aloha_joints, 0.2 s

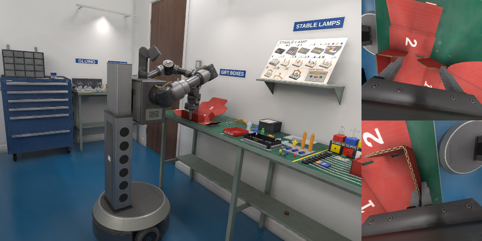R joints 115 1 -112 100 -65 21 99, 476 -17 24, 1 0 -100, -100 -1 -1, 3. L joints 118 4 -122 72 -73 40 64, 591 113 82, -8 0 -100, 100 0 -8, 91. Torso joints 549. Base. Camera -667 -1408 418, 58 78 -23, 81 -58 7
[2.057, 0.073, -2.135, 1.248, -1.266, 0.694, 1.122, 0.83, 2.009, 0.019, -1.947, 1.753, -1.134, 0.360, 1.725, 0.02, 0.549, 0.000, 0.000, 0.000]

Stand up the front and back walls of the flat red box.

[2.062, 0.120, -2.087, 1.370, -1.267, 0.655, 1.199, 0.82, 1.995, 0.013, -1.955, 1.741, -1.131, 0.355, 1.730, 0.00, 0.549, 0.000, 0.000, 0.000]
